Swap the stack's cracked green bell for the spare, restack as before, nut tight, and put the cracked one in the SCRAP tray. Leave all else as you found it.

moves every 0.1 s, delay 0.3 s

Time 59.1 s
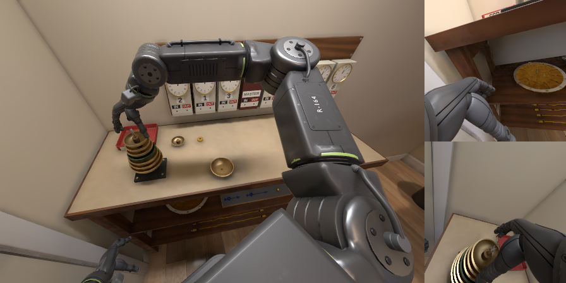C544 R444568328496598483404501528080t513493604i520586605m505586605r492533556l482533550e544526335 L434651270535590525560499420080t513510603i518411604m503411605r489410602l476412586e450620167 E467544

hold
hold
Rt500505500i500495500m500495500
hold
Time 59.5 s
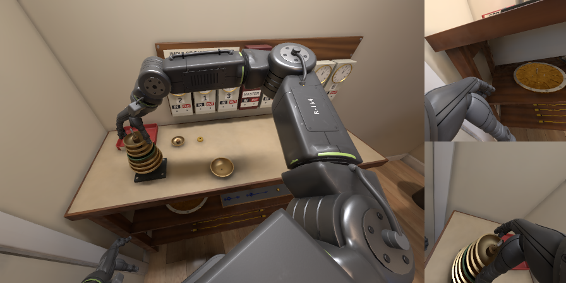C544 R444572328495598483404500528080t513493604i520586605m505585605r492533556l482533550e544528336 L434651270535590525560499420080t513510603i518411604m503411605r489410602l476412586e450620167 E467544

Rt500505500i500496500m500495500
Rt500504500i500496500m500495500
Rt500505500i500496500m500495500
Rt500505500i500496500m500495500
Rt500505500i500496500m500495500
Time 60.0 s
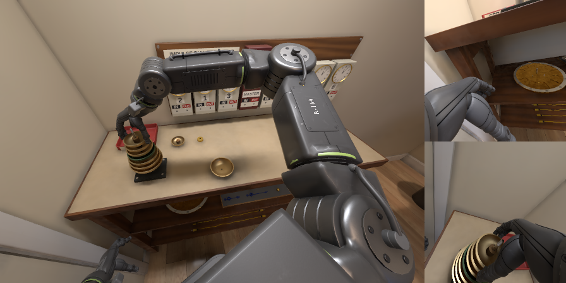C544 R444572328495598483404500528070t513498605i520581605m505581605r492533556l482533550e544528336 L434651270535590525560499420080t513510603i518411604m503411605r489410602l476412586e450620167 E467544

Rt500499500i500501500m500495500
Rt500506500i500498500m500498500r500500499
Rt500513500i500495500m500496499r500500498l500500498
Rt501520499i499492500m500493499r500500497
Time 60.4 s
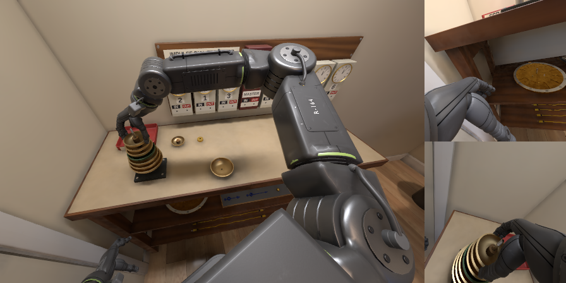C544 R444572328495598483404500528062t513502604i520576605m505575605r492533556l482533550e544528336 L434651270535590525560499420080t513510603i518411604m503411605r489410602l476412586e450620167 E467544

Rm500492499
Rt501518499i499491500m500490499r500500497l501500498
R500499499i499490500
Rr500500498l501500498
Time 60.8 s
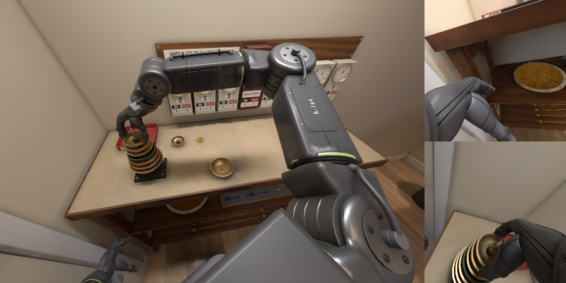C544 R444572328495598483404500528059t513504604i520576605m505575605r492533554l482533548e544528336 L434651270535590525560499420080t513510603i518411604m503411605r489410602l476412586e450620167 E467544

Rm500490499r500500498l500500498
hold
Rt500518499r500500498l500500498
hold
R500493499
R500482499
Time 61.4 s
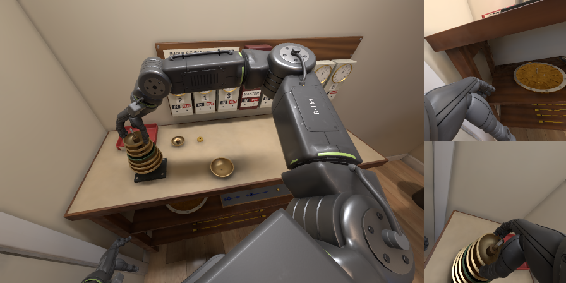C544 R444572328495598483404500528058t513504604i520575605m505574605r492533550l482533545e544528336 L434651269535590525560499420080t513510603i518411604m503411605r489410602l476412586e450620167 E467544

R500467499r500501499l500501499e499486495
R500454499e499481493
R501447499e498479491
R500448499
R500457499t501518499r499501499l500501500
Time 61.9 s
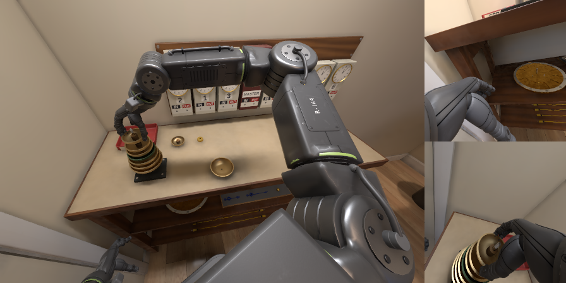C544 R444568328495598483404500528058t513504604i520575605m505574605r492533549l482533544e544526335 L434651269535590525560499420080t513510603i518411604m503411605r489410602l476412586e450620167 E467544

R501468499
R509478503500502500500
R522487509500504500500
R537495517500507500500r500501500
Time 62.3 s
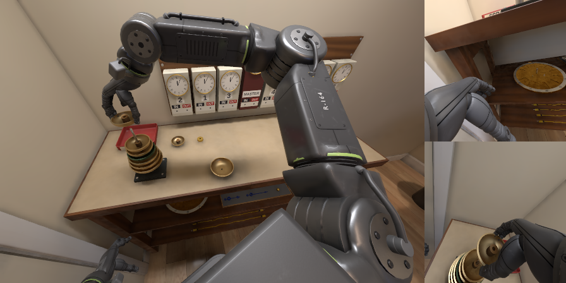C544 R444553329495598483404500528058t513504604i520575605m505575605r492534548l482534543e543520333 L434651270535590525560499420080t513510603i518411604m503411605r489410602l476412586e450620167 E467544

R551503524500510500500e548508499
R559513528500511500500e555514498
R562521530500512500500e558519496
R562528530500513500500e557524493
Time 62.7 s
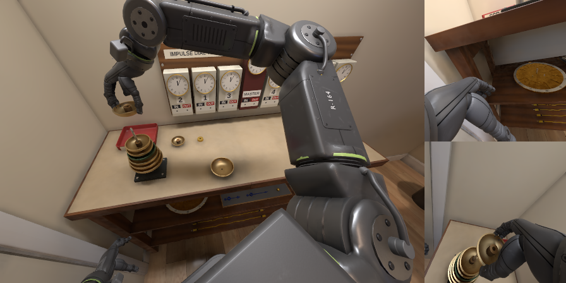C544 R450547331495598483405500531058t513504604i520575605m505575605r491535547l482535543e548519332 L434651270535590525560499420080t513510603i518411604m503411605r489410602l476412586e450620167 E467544

R561531529500513499500e555528491
R560533529500513499500e552529488
R560533529500513499500e549530485
R560533528500513499500e547531482
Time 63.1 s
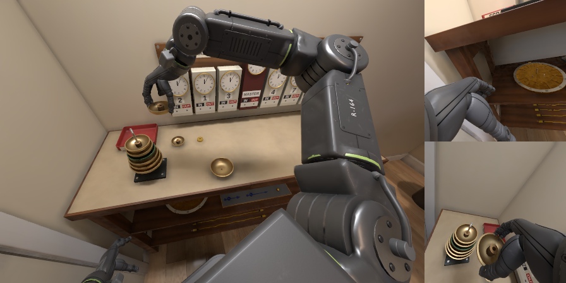C544 R468553341492598484410499544058t513504604i520575605m505575605r491535547l482535543e566525331 L434651269535590525560499420080t513510603i518411604m503411605r489410602l476412586e450620167 E467544

R560533528500512499500e545531479
R559533528500512499500
R559533528500512500500
R559534528500513500500
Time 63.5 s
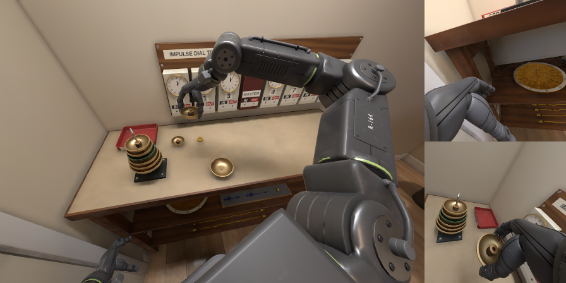C544 R487564351490598485417500556058t513504604i520575605m505575605r491535547l482535543e583535327 L434651269535590525560499420080t513510603i518411604m503411605r489410602l476412586e450620167 E467544

R560533528500513499500
R560533528500513499500
R560533528500513499500
R560533529501513499500
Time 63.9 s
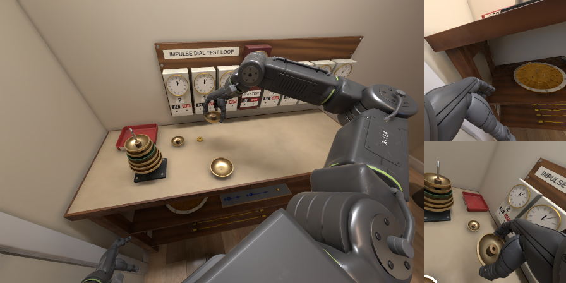C544 R506575360488598487426500567058t513504604i520575605m505575605r491535547l482535543e595545319 L434651270535590525560499420080t513510603i518411604m503411605r489410602l476412586e449620167 E467544

R559533529501513499500
R558534527501512499500
R554536525500512499500
R544540520500510499500
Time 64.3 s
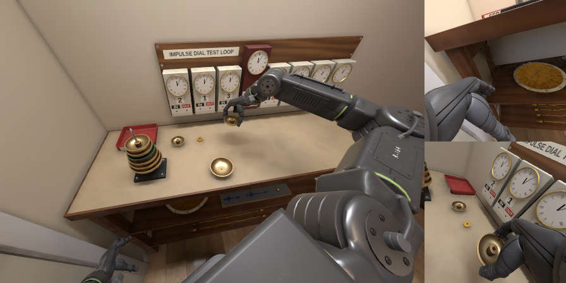C544 R525586370486598488436500577058t513504604i520575605m505575605r491535547l482535543e604552311 L434651270535590525560499420080t513510603i518411604m503411605r489410602l476412586e449620167 E467544

R529543513e503508493
R515540506
R506532502
R503521500501501500500
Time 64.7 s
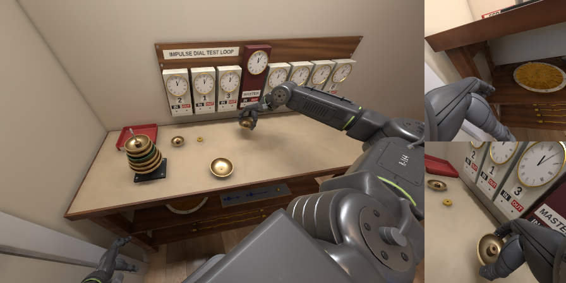C544 R542598379485598490446501584058t513504604i520575605m505575605r491535547l482535543e607556306 L434651270535590525560499420080t513510603i518411604m503411605r489410602l476412586e449620167 E467544

R501511499
hold
hold
hold
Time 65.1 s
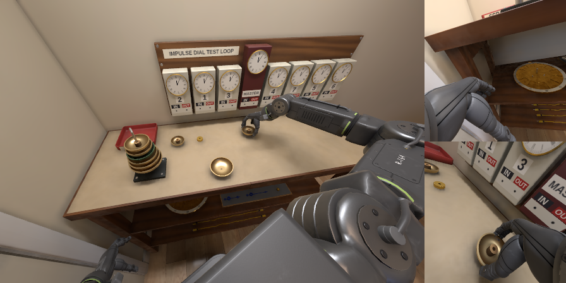C544 R546609381485598490449501586058t513504604i520575605m505575605r491535547l482535543e608557305 L434650270535590525560499420080t513510603i518411604m503411605r489410602l476412586e449620167 E467544

hold
hold
hold
R498498498
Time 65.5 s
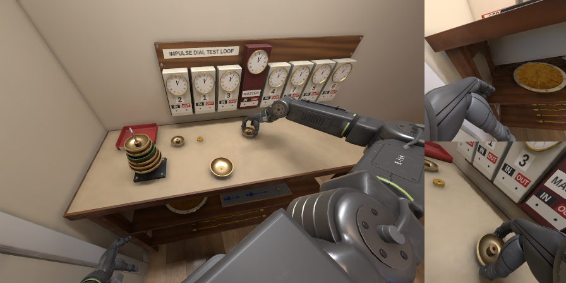C544 R546610381485598491449500586058t513504604i520575605m505574605r491535547l482535543e608557305 L434650270535590525560499420080t513510603i518411604m503411605r489410602l476412586e449620167 E467544

hold
hold
hold
hold
R500499499500499500500t501509500i500496500m500495499
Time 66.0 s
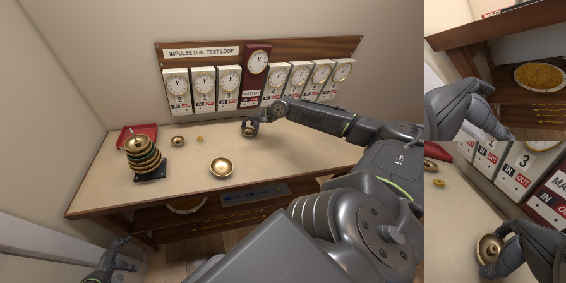C544 R546610381485598491449500586058t513504604i520575605m505575605r491535547l482535543e608557305 L434650270535590525560499420080t513510603i518411604m503411605r489410602l476412586e449620167 E467544

Rt500501500i500499500m500499500
Rt500499500i500501500m500501500
R500499499500499500500t500499500i500501500m500502500
Rt500499500i500502500m500502500
R500496498t500498500i500503500m500503500
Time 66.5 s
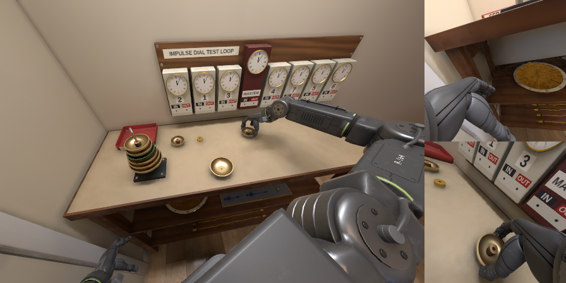C544 R546610381485598491448500586060t513503604i520576605m505575605r491535547l482535543e608557305 L434650270535590525560499420080t513510603i518411604m503411605r489410602l476412586e449620167 E467544

R499482498t500491500i500508500m500508500r500500501l500500501
R497466497t500488499i500509500m500511500r500499505l500498505
R487454493500499500500t500491499i500506500l500499503
R475450487499496500500t500497499i500503499r500499503
